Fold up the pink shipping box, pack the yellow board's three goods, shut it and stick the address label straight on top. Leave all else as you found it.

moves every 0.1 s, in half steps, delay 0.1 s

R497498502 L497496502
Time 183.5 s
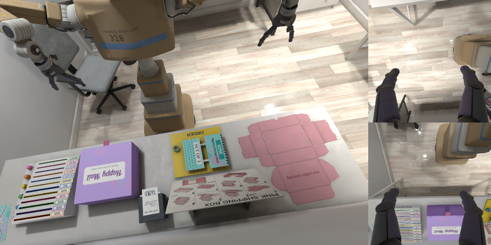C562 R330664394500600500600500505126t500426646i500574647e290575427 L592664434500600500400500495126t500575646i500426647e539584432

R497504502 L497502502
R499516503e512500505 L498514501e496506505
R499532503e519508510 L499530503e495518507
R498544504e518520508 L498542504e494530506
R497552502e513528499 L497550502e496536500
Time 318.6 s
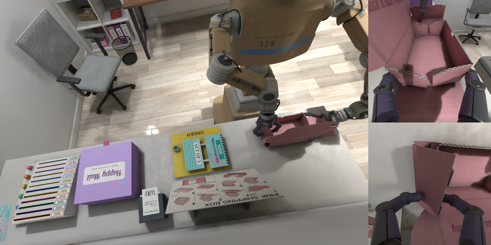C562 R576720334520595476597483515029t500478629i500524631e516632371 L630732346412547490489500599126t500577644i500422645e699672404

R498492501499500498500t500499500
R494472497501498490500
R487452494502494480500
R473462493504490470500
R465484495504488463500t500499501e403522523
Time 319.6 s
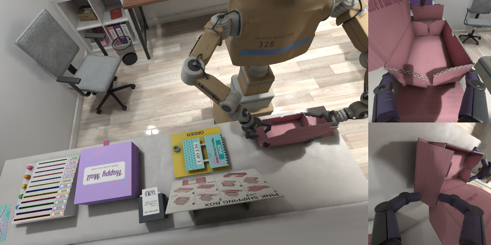C562 R569719333566574488574438526031t500476630i500524631e487644380 L630732346412547490489500599126t500579644i500420644e699673405

R518528508501496486500
R532522507
R541520511500502504500i500498499
R545516511500504512500
R548514512499504514500t500497507i500493496 L492496502
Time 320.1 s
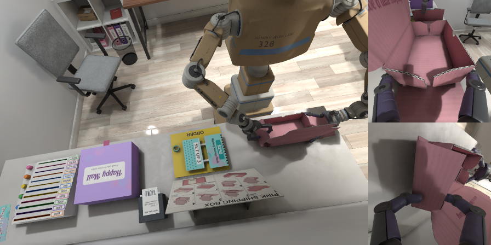C562 R575722333565575486575439526034t500478624i500529633e491647379 L631732346413547489488500599126t500580643i500418643e700672405

R545516511500504516500t500496509i500491496
R541518511499506519500t500496510i500490495
R534520511499506522500t500495511
R530522508498506524500t500496512i500490494
R527526507498508524500t500496513i500490494
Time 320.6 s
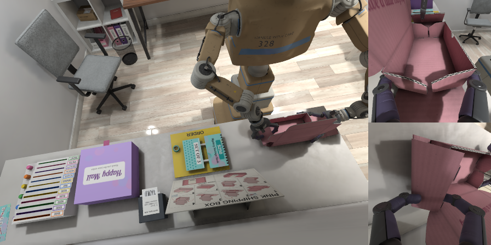C562 R578724333543588480589461523034t500476624i500527633e503642373 L632732346412547490488500599126t500581643i500416642e700672405

R528526505497510523500t500496513i500489493
R526528506497510523500t500496514e577496486
R518528503499508522500i500492495
R511526507500504512500t500497510i500502502
R511526507t500498509i500504503
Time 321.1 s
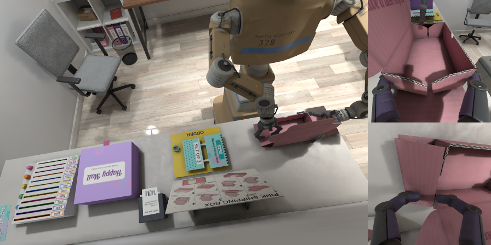C562 R580726333524594475596480518027t500475629i500519628e518638371 L632732346412547489488500599126t500582642i500416642e699671404

Ri500504503
R512526509502500496500t500498508i500503502
R512524509i500502501
hold
R512520509t500497508
R505506509502498492500
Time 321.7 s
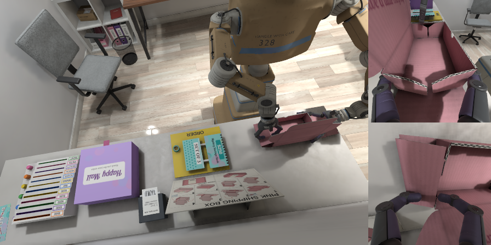C562 R580726333524594475597480517030t500477628i500523631e518638370 L632732346412547490488500599126t500582642i500416642e699671404

R498488508503498489500
R490472506505498488500t500498506
R483456503504496486500
R480442502502496483500t500501500
R476440502502496480500t500501498
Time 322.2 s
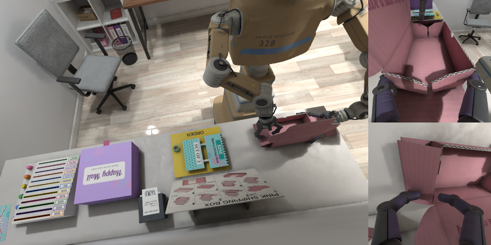C562 R578718333534592479593470519033t500474636i500523631e508635372 L630732346412547490489500599126t500580644i500419643e699672404

R457458497504494475500t500502496
R433488492504492470500t500501496
R420506488504490467500t500501497
R421510490503492468500t500500498
R449506495501494478500
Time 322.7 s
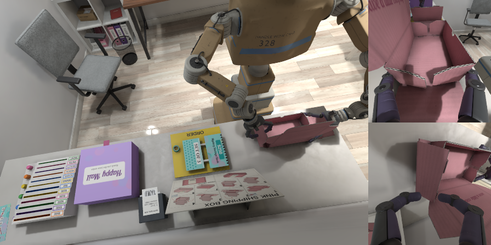C562 R562714331558580485581446524031t500476630i500524631e485640382 L630732346412547490489500599126t500579644i500420644e699672404

hold
R499498503
hold
R501502502502500499500 Lt500498501i500504502
R502524503502496487500 Lt500499500i500501500
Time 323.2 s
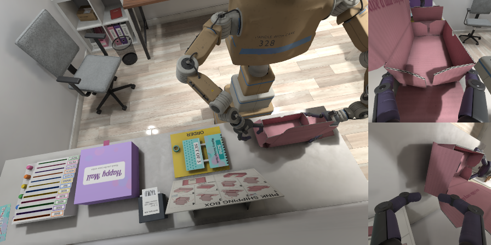C562 R560714331561578486578443525031t500476630i500524631e483641383 L630732346412547490489500599126t500579644i500420644e699672404

R505546504503492473500 Li500501500
R504556507504490467500 Lt500499500i500501500
R508554507503492468500 Lt500495502i500511504
R520538507500494477500 Lt500490504i500518507
R530518508501496486500 Lt500486505i500524508
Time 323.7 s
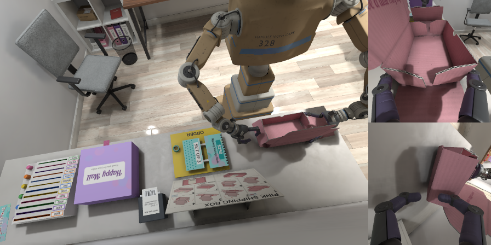C562 R562726332578562493562426527031t500476630i500524631e485655384 L630732346412547490489500599126t500579643i500420643e699672404

R538504510500498493500 Lt500486505
R537498509e516504488 Lt500488505
R540494509500502504500 Lt500492503i500512504
R539490508500504512500 Lt500494502i500508503
R540486505497506518500 Lt500496501i500505502
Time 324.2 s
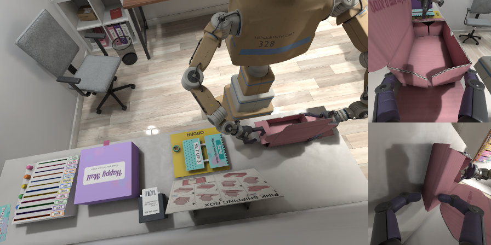C562 R571727333580560494559424528031t500476630i500524630e489656381 L630732346412547490489500599126t500575645i500427646e699672404

R536488507497506523500 Lt500497502i500503502
R529492506496506525500 Lt500498501i500502501
R524494505497506527500 Lt500498501
R523496503495508528500 Lt500498501i500502501
R521498504495508528500t500501500i500499500
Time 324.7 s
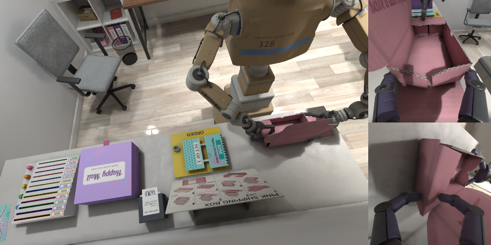C562 R579725334565575488575440526032t500475630i500524631e496649377 L630732346412547490489500599126t500577645i500424645e699672405

R516500504495508528500 Lt500498501
R510502501495508528500
R506504499494508529500 Li500503501
R504504500494508529500t500501500
R503502501497504518500i500499500 Li500504502
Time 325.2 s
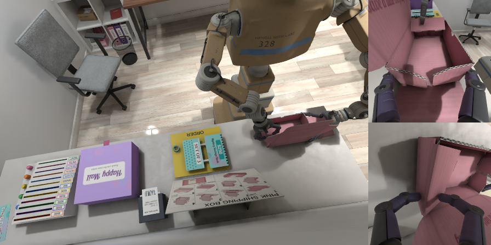C562 R582727333542588480590462522032t500476630i500524631e508643372 L630732346412547490489500599126t500578644i500422644e699673405

Lt500493503i500509504
Lt500489504i500515506
Ri500499500
Lt500493503i500512505
Ri500498500 Lt500495502i500510504
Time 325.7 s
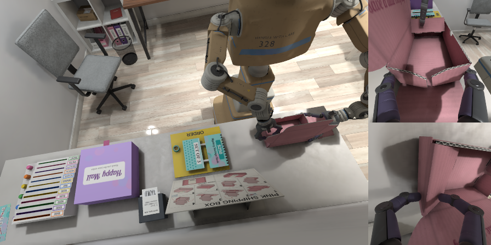C562 R582727333537590479592467521031t500476630i500524631e510643372 L630732346412547490488500599126t500575646i500424646e699673405

R499498503498502501500 Lt500495502i500509503
R498504501499504510500 Lt500491503i500515505
R500510500497506518500e549486493
R500518500499506522500e561490493 Lt500492502i500513504
R498522501502504520500e557502495
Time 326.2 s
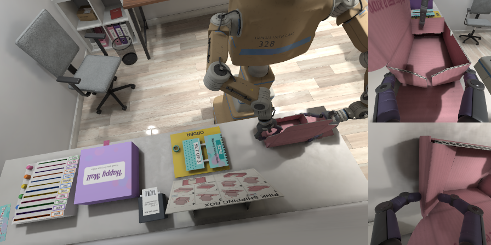C562 R582729333529593476595476519030t500476630i500523631e518641370 L630732346412547490488500599126t500575646i500424646e699672405

R498522501502504520500 Lt500493503i500512504
R498518501502506520500 Li500511504
R498516501502506520500i500499499 Lt500496502i500507503
R497516502501504518500 Lt500497501i500505502
R498510504 Lt500493503i500511504
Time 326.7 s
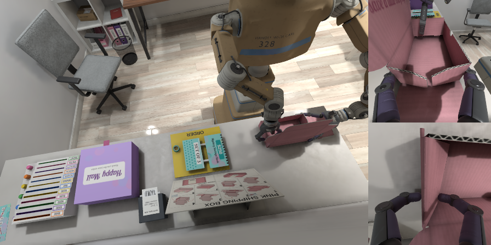C562 R581735332509597478599493514030t500477630i500523630e531642370 L630732346412547490489500599126t500576645i500424646e699673405

Rt500499500 Lt500488504i500518506
Ri500500501
Lt500487504i500519506
Rt500506500i500501501 Lt500488504i500518506
R496500500501500502500t500512500 Lt500489503i500517505
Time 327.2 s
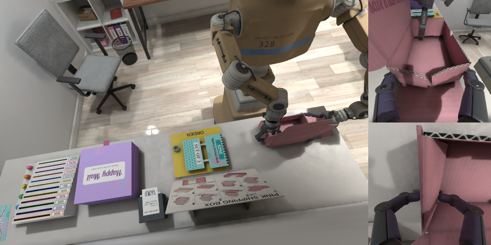C562 R581736332508597478599495514030t500477630i500523630e532643371 L630732346412547490489500599126t500574646i500425646e699673405

R491500501t500512500
R491500501499502503500t500499498i500493497 Lt500490503i500516505
R492500502t500502495i500480491 Lt500491504i500514505
R492500502500498496500t500509492i500471484 Lt500494503i500510504
R491496501501496490500t500512492i500474484 Lt500495502i500507503
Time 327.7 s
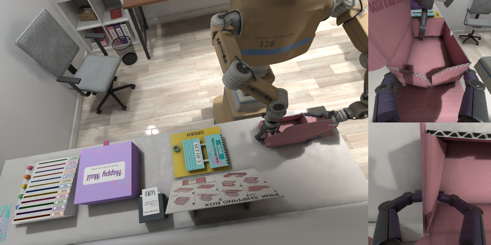C562 R580736332508597478599495514020t500483628i500520629e531643370 L630732346412547490489500599126t500575646i500425646e699673405

R491496501501496486500t500514493i500475484 Lt500491503i500512504
R494496501503498485500t500514493i500478488 Lt500488504i500517505
R494496501502496483500t500514493 Lt500489503i500516505
R494492501501496481500t500515492i500478488
R494492501502496480500t500515491i500477485 Lt500489504i500517506
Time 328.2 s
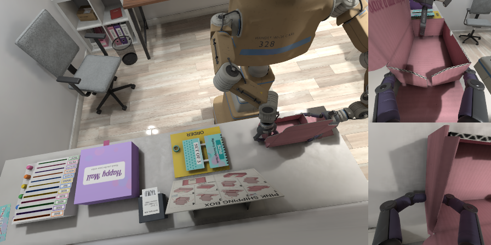C562 R579736332522596480597481516011t500487628i500515629e521644370 L630732346412547490489500599126t500574646i500425646e699673405

R494494501502494480500t500515491i500475484
R496494500501494478500 Lt500490504i500516505
R496492500501496478500 Lt500491503i500514504
Rt500513492i500475482 Lt500492503i500512504
R497494502500498493500t500512493i500476482 Lt500491503i500513504
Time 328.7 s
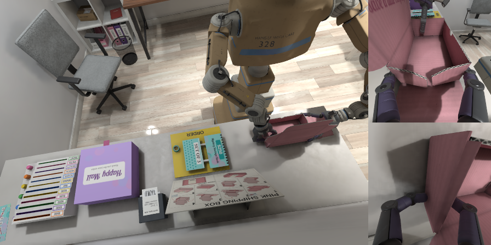C562 R579735332536591483592467519011t500488628i500516632e511647372 L630732346412547490489500599126t500575646i500425646e699673405

Rt500510494i500477483 Lt500488504i500517506
Rt500510495 Lt500487504i500518506
R498496501500500500500t500508496i500479485 Lt500491503i500514505
R498496501500502504500t500506498i500482488 Lt500497501i500505502
R499496503500502507500t500505499i500484489 Lt500502499i500499499
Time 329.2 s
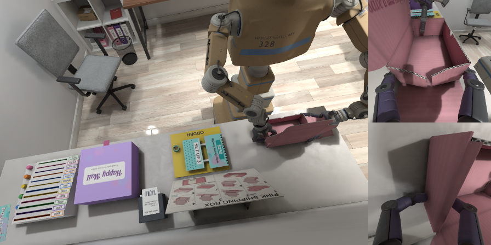C562 R579735332536592483593468519011t500488628i500516632e512647371 L630732346412547490489500599126t500575646i500424646e699673405

R498496504499502510500t500504499i500486490 Lt500504498i500497498
R497494502497502511500t500503499i500487491 L506496506t500505497i500496497
R498494501498502508500i500488491 L532492507t500510494i500491494
R501496502500502507500i500490493 L556482514500498500500t500507495i500494496
Ri500491494 L551456528500498496500t500504498i500496498
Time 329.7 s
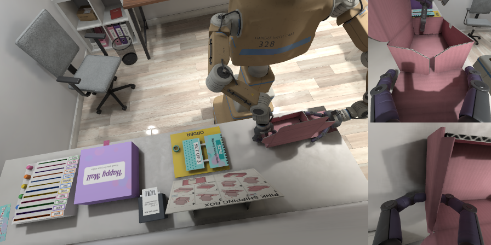C562 R578735332527594481596476517011t500486630i500514630e517645371 L637731347412547489488500599126t500585640i500417641e703671406

Rt500504499 L525432543502498492500
Rt500503499i500492495 L487430558501496495500
L455440567499492503500t500499500e546508561
L425456575497488511500
L408468573496484516500
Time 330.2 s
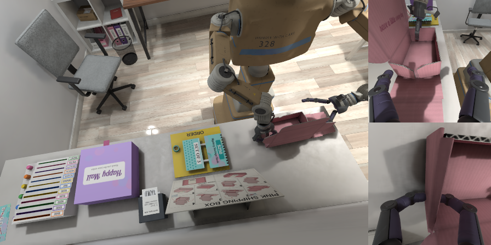C562 R578735332526595481596477517011t500486630i500514630e517645371 L632716361414548483481501598126t500585640i500415640e718672422

L392480557496484521500
L385490536494484522500
L375500516492486523500
L375504503491486521500
L374508498491486521500
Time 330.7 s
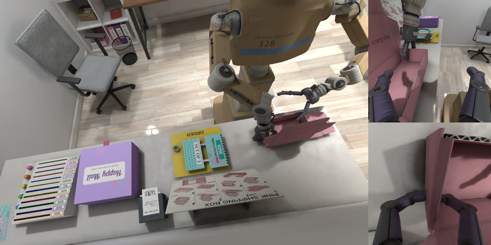C562 R578735332526595481596477517011t500486630i500514630e517645371 L602714369410531469467501595126t500585640i500416640e707689428

L370508498491488521500e400568495
L373508496492488518500e395558498
L372510497492486518500e385554504
L386514498491488517500
L410518501491490512500
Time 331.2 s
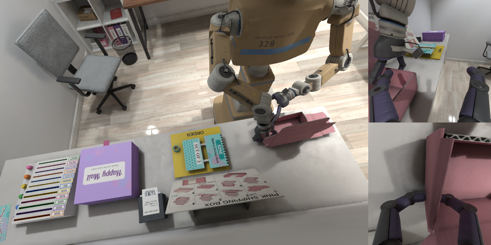C562 R578735332526595481596477517011t500486630i500514630e517645371 L570717367410513457457499590126t500585640i500416640e680704429

L445520501495494507500
L479518503
R501498502499500503500 L499516503
R501498502498502508500 L505516504
R499498503498502508500 L506518506
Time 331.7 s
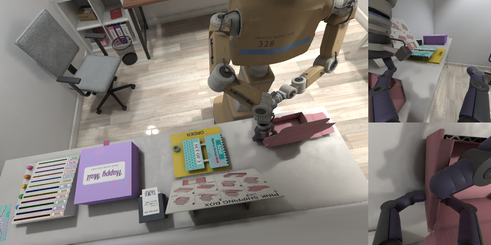C562 R578735332524595481596479517011t500486630i500514630e519644370 L564721367411508455454501589126t500585640i500415640e672707431

R499498503498502508500 L506522506
R499498503499502510500 L506526506
R499500503499502510500 L508532507
R499500503500502507500t500504498i500492496 L508536507
R499498503500502504500t500505498i500495498 L508538507
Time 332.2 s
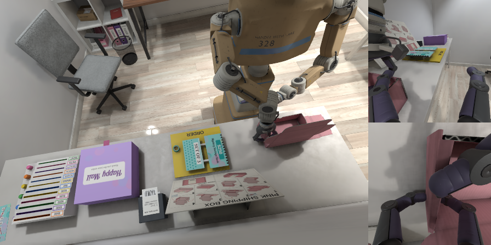C562 R578736332516597479598487515006t500487629i500510628e524644370 L565723368411507454455505589126t500585640i500414640e673707431

R501498502 L507534508i500502501
Ri500495498 L506528506
R502494503499500498500 L500512504
R504492502500498496500 L497492502i500503501
Rt500505498 L492474502
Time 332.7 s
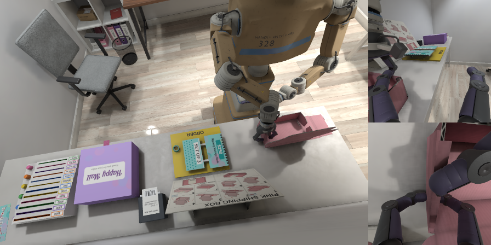C562 R578736332516597479598487515006t500488630i500510629e524644370 L565722368411508454455505589126t500585640i500415640e673707431

Rt500506498 L489462502
L493468500e499494487
L497484502i500499500e501494490
Rt500504497i500494497
Ri500494498
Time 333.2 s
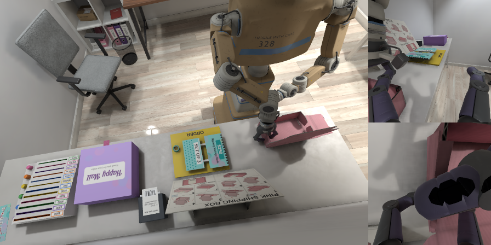C562 R578735332517596479598486516005t500489630i500511629e524644370 L563717367411509455455500589126t500585640i500415640e673706430

Rt500504498i500495498
hold
L503498501
Ri500496498
Rt500503498
Ri500496499
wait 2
Ri500497499 L501510502
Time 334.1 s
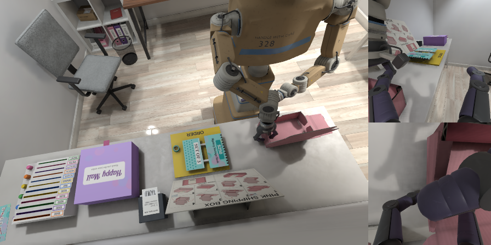C562 R578735332517596479598486516006t500489631i500511630e524644370 L563717367411509455455500589126t500585640i500415640e673706430

L501522502
R499498503499502503500t500502498 L502522503
Ri500498499 L505518504
R499498503500502504500 L506514506
R499500503500500504500t500503498 L507520505
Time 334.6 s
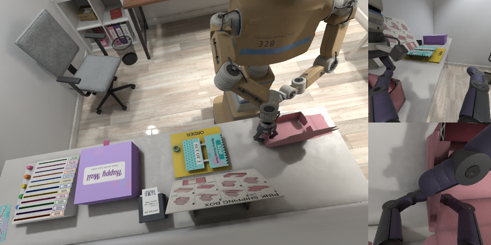C562 R578735332515597479598488515006t500489630i500511630e525643370 L564721367411508455455501589126t500585640i500415640e672707431

R499500503499500505500i500496499 L508524507
Rt500504498i500495498 L510528506
R498500501499502503500 L511534507
L512538509
L512544509
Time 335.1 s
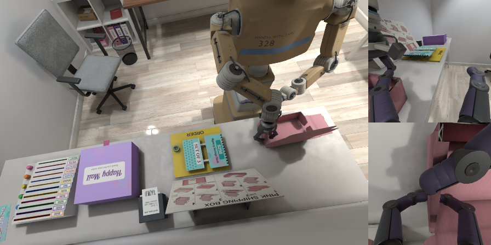C562 R578736332512597479599491514005t500490630i500511630e527644370 L565723367411506455456506589126t500585640i500416641e673707431

L515546510i500499499
R501496502 L515546510
R501494502501498497500 L512540509i500499499
L508518507i500498499
Rt500502498 L502496503
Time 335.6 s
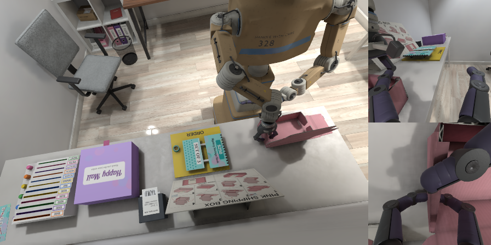C562 R578735332513597479598490515005t500490630i500512630e527644370 L565724368410507456457509590126t500585640i500416640e673706430

Rt500502499i500496498 L497474502
L491458501e498498497
L492464502e499496494
L497482502i500501500
Li500501500
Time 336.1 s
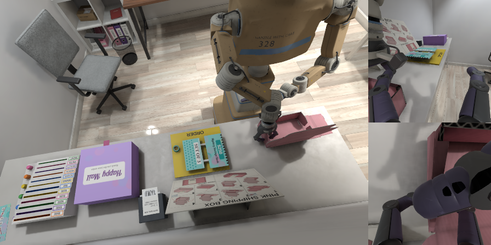C562 R578735332513597479598490515006t500489630i500512630e526643370 L563717367411509455455501589126t500585640i500415640e673706430

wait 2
Lt500499501i500501501
Lt500495503i500505503
Lt500492505i500508505
Lt500491505i500509505
Li500506504
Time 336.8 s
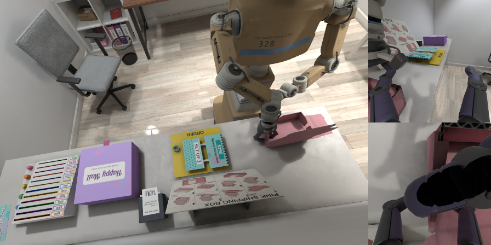C562 R578735332513597479598490515006t500489630i500512630e526643370 L563717367411509455455500589126t500579643i500421644e673706430

hold
hold
hold
R500494504498500497500t500502499i500497499 L547488501507512480500t500495500i500507500
R501490506498498492500t500501500i500499500 L592480500513524458500t500488500i500513500
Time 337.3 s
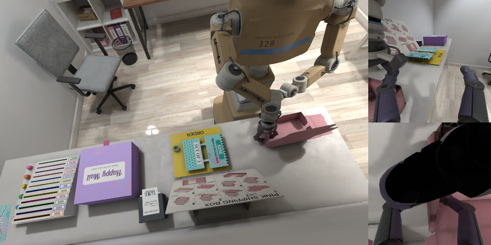C562 R578735332514597479598489515006t500489630i500512630e525643370 L566717367410514458457500590126t500573646i500428647e677705427

R503488505497498490500t500499500i500501500 L616476501515530450500t500488500i500511500
R501488506497498490500t500497500i500503500 L619476499516532447500t500490500i500511500e591388409
R500488507496498489500t500495500i500505499 L619478499516532447500t500493500i500511500e570376414
R500488507495498491500t500482499i500517499 L618478497514534448500t500495500i500511500e549376426
R501492506496500498500t500479504i500526511 L620482496509538456500t500495500i500511500e534388443
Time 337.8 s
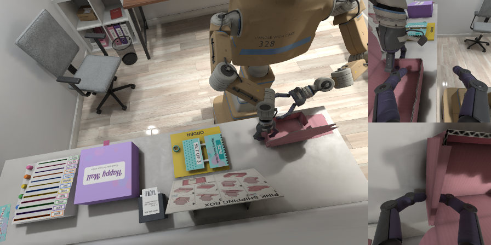C562 R579733333523594476597481517021t500481630i500519630e518643371 L597713367419557485484503599093t500557646i500447647e698678408

R504496502499502505500t500479513i500523515 L624486491504544463500t500494500i500511497
R506498503500502507500t500482515 L625490488499548470500t500493500i500511493
R506498503499502510500i500508506 L625490488498552473500t500492500i500512487e502394464
R505498504499502510500 L623490489498554476500t500492498i500512487e489378460
R505496504498502508500i500503501 L617490486496552477500t500492494i500504493e468374461
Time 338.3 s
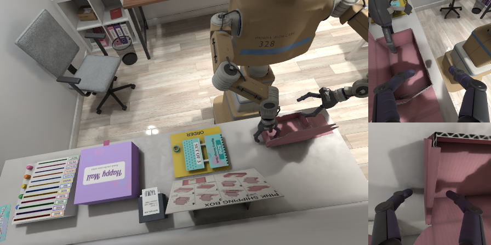C562 R580733333516595474598488516073t500454646i500545646e523642370 L629712364437576516527502596063t500546646i500467635e703652399

R505496504498504508500e535492501 L603496482486552476500t500492491i500503496e457384465
R505498504500502507500 L584504477474554475500t500490488e451414471
R506496503500502507500 L564514475463558475500t500489493i500503499e458442483
R505496504500502507500 L547522473456560475500t500491500i500513495
R507494505500502507500 L539526475454562476500t500502501i500501500
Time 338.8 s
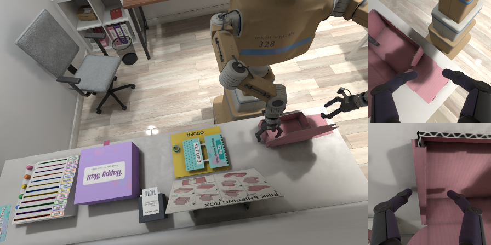C562 R582732334509596473599495514075t500454646i500545646e530641370 L651715358464591519571513569041t500530634i500473630e695632394

R506494506500502507500 L536528475452562477500t500502496
R505496504497502506500 L536528475452562477500t500501495i500494502
R505496504497502506500 L534530476453558478500
R505496504500502507500 L527542482466544485500t500499499
R507494505500502507500 L517552490478528490500
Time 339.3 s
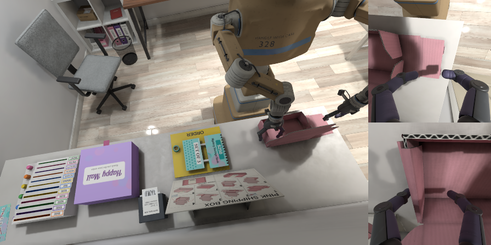C562 R583732334502596472599501512075t500454646i500545646e537640371 L660724350485599494597515518044t500531630i500470631e698630396

R507496505500502507500 L507538496488514495500
R506496506499502505500
R503500505499502505500 L499498503
R501506502
R501508502499500503500
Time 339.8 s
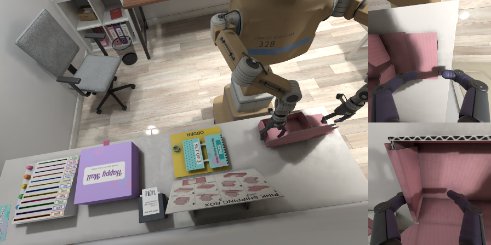C562 R585732335497596472599506510075t500454646i500545646e543641372 L662730349487599490598514511044t500531630i500470631e699633396

R501508502499500503500
R502508503499502503500
R502508503
hold
R497504502501500502500
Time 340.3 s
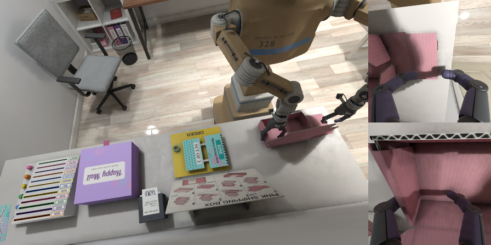C562 R586734335496596471599507510072t500454646i500543646e545642373 L662730349487599490598514511044t500531630i500470631e699633396

hold
Ri500504502
L498500504
R495504503499500503500i500505502 L495512507500498500500
L493524511500496500500
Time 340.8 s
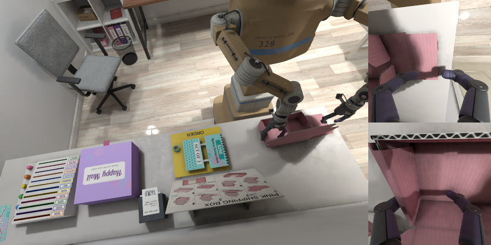C562 R586734335496596472599507510073t500454646i500543646e545642373 L661731350487599490598514511044t500531630i500470631e699634396

R497506502i500506501 L492528514
L492528514499498498500
Ri500506501 L493522508
L496514505500498500500
Ri500507501 L497508502
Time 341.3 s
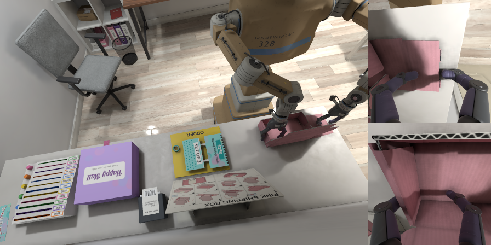C562 R586734335496596472599507510073t500454646i500544646e545642373 L660738352487599489598514513044t500531630i500470631e698639395

L497506502
Ri500508501 L491504501
L486502499
L481500499
Ri500509501 L481498499
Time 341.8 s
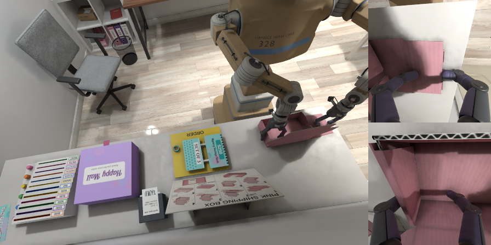C562 R586734335496596472599507510073t500454646i500544646e545642373 L658739352488599489598513514045t500532630i500470631e696639394

L481482499
Ri500510501 L478464499t500496500
L474452499t500493499
Ri500511501 L468452497t500491498
Ri500512501 L460458495t500490497
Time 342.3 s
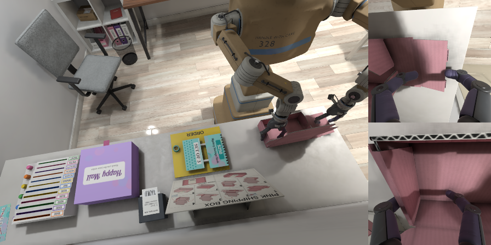C562 R586734334496596471599507510071t500454646i500542647e545642373 L655731351488599489598513514050t500537632i500470631e695635394

Ri500513501 L453464495t500489497
Ri500513500 L449472495t500489497
Ri500514500 L451478496t500489497
Rt500504500 L487488501t500490499
L533496509
